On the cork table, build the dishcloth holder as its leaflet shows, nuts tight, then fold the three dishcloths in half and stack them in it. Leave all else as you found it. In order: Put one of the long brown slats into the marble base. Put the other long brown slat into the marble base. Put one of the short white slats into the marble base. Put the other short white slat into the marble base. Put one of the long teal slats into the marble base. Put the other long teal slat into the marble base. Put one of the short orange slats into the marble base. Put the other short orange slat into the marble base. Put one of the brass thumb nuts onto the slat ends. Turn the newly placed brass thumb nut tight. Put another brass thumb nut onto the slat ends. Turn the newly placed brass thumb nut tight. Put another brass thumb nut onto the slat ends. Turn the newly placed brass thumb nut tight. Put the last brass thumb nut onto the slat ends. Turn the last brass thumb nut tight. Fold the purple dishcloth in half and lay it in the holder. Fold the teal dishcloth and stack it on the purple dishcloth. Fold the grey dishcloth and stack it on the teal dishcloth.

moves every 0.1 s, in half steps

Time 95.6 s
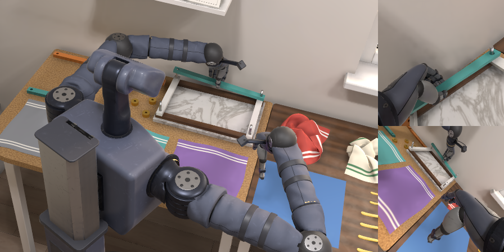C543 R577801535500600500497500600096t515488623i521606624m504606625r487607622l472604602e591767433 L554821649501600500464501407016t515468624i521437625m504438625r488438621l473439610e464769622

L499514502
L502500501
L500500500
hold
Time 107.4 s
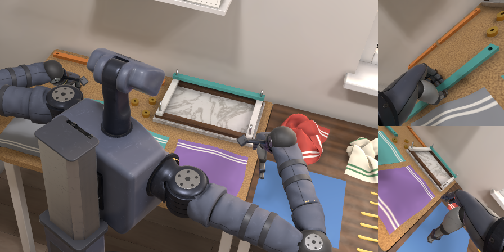C543 R577801535500600500497500600096t515488623i521606624m504606625r487607622l472604602e591766433 L422833631500600500474500404016t517467624i521436625m504437625r488438622l472440609e352772560

L506448505e500504503
L523444510500502500500
L542448515500504500500
L556452519500506500500
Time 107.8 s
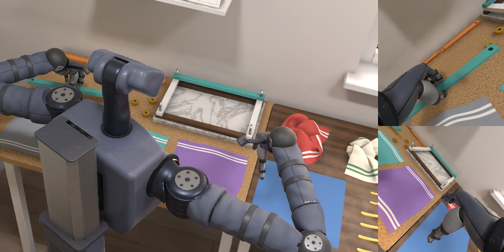C543 R577801535500600500497500600096t515488623i521606624m504606625r487607622l472604602e591767433 L427821634500600500472500404016t517468624i521436625m504437625r488438622l472440609e353772565

L564456523500506500500
L567458522500506500500
L565458521500506500500
L566460519500506500500
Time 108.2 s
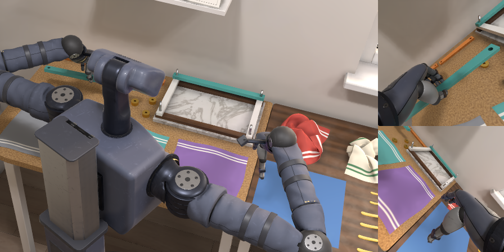C543 R577801535500600500497500600096t515488623i521606624m504606625r487607622l472604602e591767433 L441812639500600500468500405016t517468624i521436625m504437625r488438622l472440609e359770582

L567464515500506500500
L570474499t499473489m501508497r500505498
L572486486
L574494477
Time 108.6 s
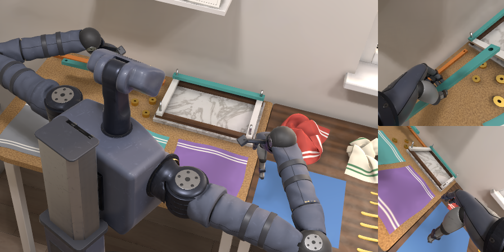C543 R577801535500600500497500600096t515488623i521606624m504606625r487607622l472604602e591767433 L457806639500600500465500406016t516468624i521436625m504437625r487439621l472440609e369768598

L575498473
L576498471
L575498473
L575498473e577486554
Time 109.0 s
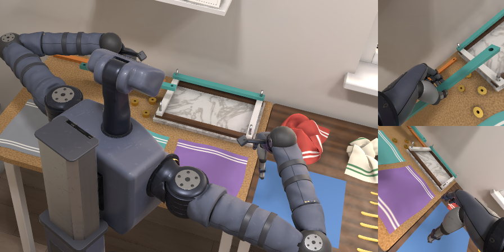C543 R577801535500600500497500600096t515488623i521606624m504606625r487607622l472604602e591767433 L473806633500600500465500406016t516468624i521436625m504437625r487439621l472440609e384767612

L575498473e581480549
L576496471
L576498469t498473489
L573500466
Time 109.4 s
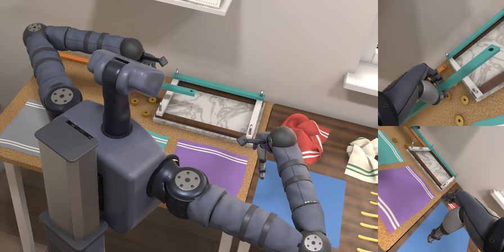C543 R577801535500600500497500600096t515488623i521606624m504606625r487607622l472604602e591767433 L490806627500600500465500406016t516468624i521437625m504437625r487439621l472440609e402763622

L570502464
L571502462
L571502462
L571502462e589488510
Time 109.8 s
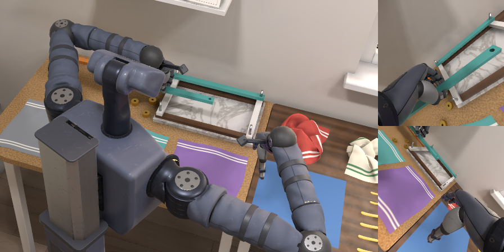C543 R577801535500600500497500600096t515488623i521606624m504606625r487607622l472604602e591767433 L506806619500600500465500406016t516468624i521437625m504437625r487438621l472440609e423762627

L570500461
L570500461
L571502462
L573504463
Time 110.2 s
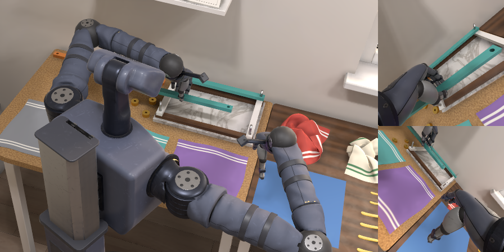C543 R577801535500600500497500600096t515488623i521606624m504606625r487607622l472604602e591767433 L522807611500600500465500406016t516468624i521437625m504437625r487438621l472440609e443760627

L569508465e578498485
L562514470e571498482
L554516477
L541516484
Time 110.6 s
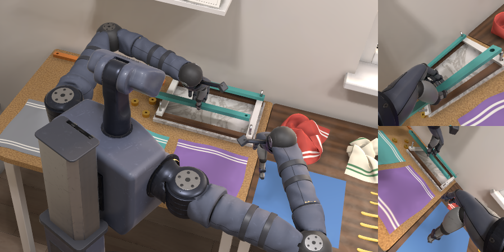C543 R577801535500600500497500600096t515488623i521606624m504606625r487607622l472604602e591767433 L536809604500600500465500406016t516468624i521437625m504437625r487438621l472440609e459761624

L527512488
L513506493
L504502498
hold
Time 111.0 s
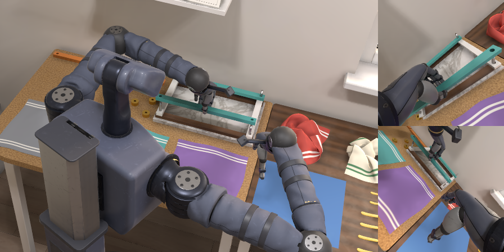C543 R577801535500600500497500600096t515488623i521606624m504606625r487607622l472604602e591767433 L540811603500600500465500406016t516468624i521437625m504437625r487438621l472440609e463762623

hold
L500500500
L501504498500502500500
L503506500
L503504500
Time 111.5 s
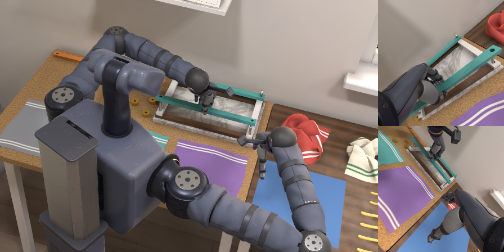C543 R577801535500600500497500600096t515488623i521606624m504606625r487607622l472604602e591767433 L540812603500600500465500407016t516468624i521437625m504437625r487438621l472440609e463762623

hold
hold
hold
L498502499
hold
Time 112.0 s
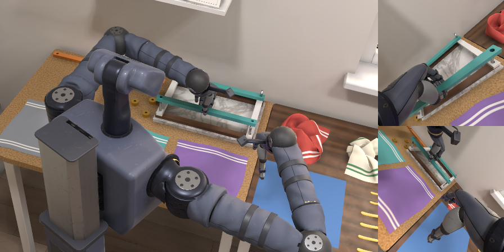C543 R577801535500600500497500600096t515488623i521606624m504606625r487607622l472604602e591767433 L540813602500600500464500407016t516468624i521437625m504437625r487438621l472440609e463763623

L500504500500502500500t497473489r501505498
L500506500
L498508499
L498508499
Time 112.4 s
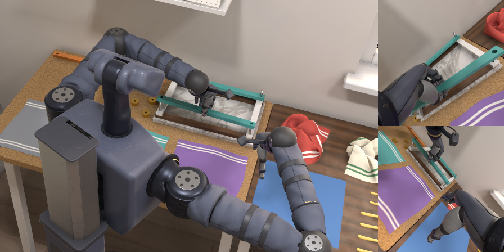C543 R577801535500600500497500600096t515488623i521606624m504606625r487607622l472604602e591767433 L540814602500600500464500407016t514468624i521437625m504437625r488438621l472440609e463763623

L500506500
L500510500
L500512500
L500500500
Lt500473489
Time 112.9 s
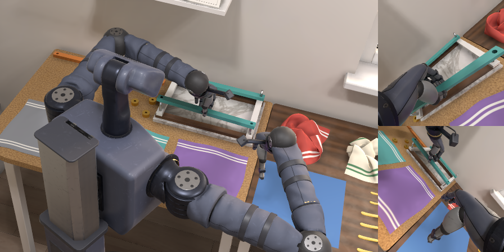C543 R577801535500600500497500600096t515488623i521606624m504606625r487607622l472604602e591767433 L540814602500600500464500407016t514468624i521437625m504437625r488438621l472440609e463764623

hold
hold
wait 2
L500498500
L500494500
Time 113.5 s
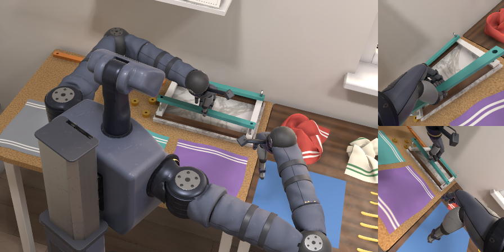C543 R577801535500600500497500600096t515488623i521606624m504606625r487607622l472604602e591767433 L540814602500600500464500407016t514469624i521437625m504437625r488438621l472440609e463764623

L500494500500496500500
L500494500500494500500
L500496500500494500500
L499498502500494500500
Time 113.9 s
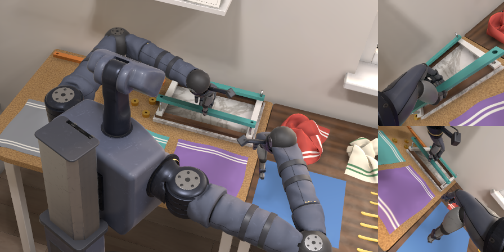C543 R577801535500600500497500600096t515488623i521606624m504606625r487607622l472604602e591767433 L540813602500600500467500406016t514469624i521437625m504437625r488438621l472440609e464763622

hold
L500500500500498500500
hold
hold
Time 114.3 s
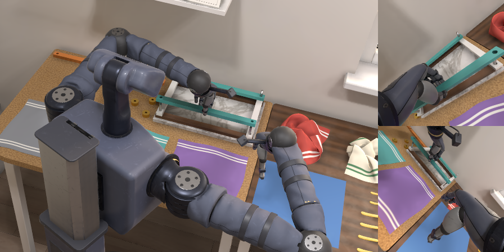C543 R577801535500600500497500600096t515488623i521606624m504606625r487607622l472604602e591767433 L540813603500600500469500405016t514469624i521437625m504437625r488438621l472440609e464763622

Lt501472489
L498502499
L498504499
L500504500
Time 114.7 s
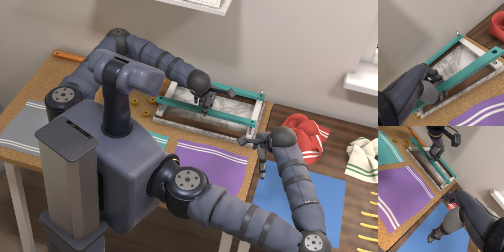C543 R577801535500600500497500600096t515488623i521606624m504606625r487607622l472604602e591767433 L540813602500600500469500405016t515469624i521437625m504437625r488438621l472440609e464764622

L500504500
L500506500
L500506500
L500506500
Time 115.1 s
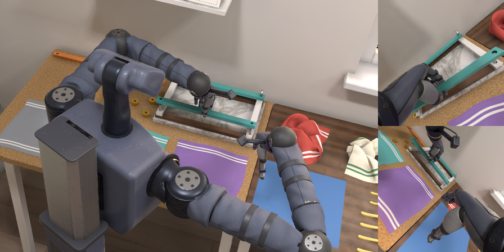C543 R577801535500600500497500600096t515488623i521606624m504606625r487607622l472604602e591767433 L540815602500600500469500405016t515469624i521437625m504437625r488438621l472440609e464764622

L500506500
L500506500
L499506502
L499508502
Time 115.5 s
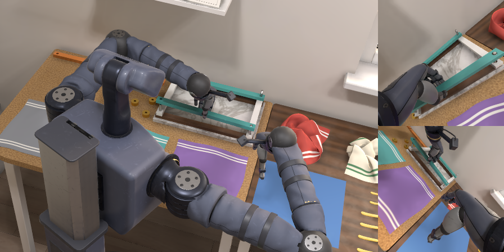C543 R577801535500600500497500600096t515488623i521606624m504606625r487607622l472604602e591767433 L540816603500600500469500405016t515469624i521437625m504437625r488438621l472440609e464765622

L498508499
L498506499
L500506500
L500506500
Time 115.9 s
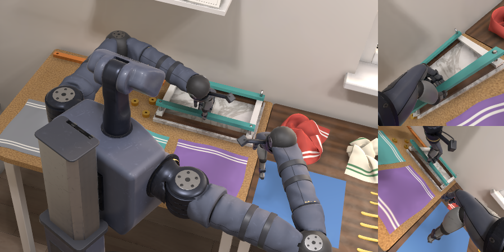C543 R577801535500600500497500600096t515488623i521606624m504606625r487607622l472604602e591767433 L540818603500600500469500405016t515469624i521437625m504437625r488438621l472440609e464766622

L500506500
Lt502472489
hold
hold
L500498500498500499500
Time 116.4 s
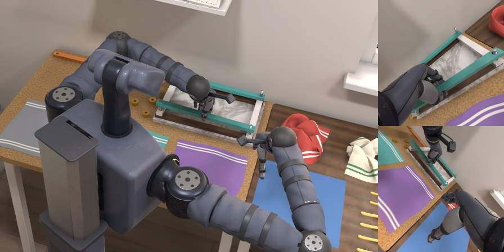C543 R577801535500600500497500600096t515488623i521606624m504606625r487607622l472604602e591767433 L540819603500600500469500405016t515469624i521437625m504437625r488438621l472440609e464767622

hold
L499500502500500497500
L497500500500500497500
L498502499500500497500
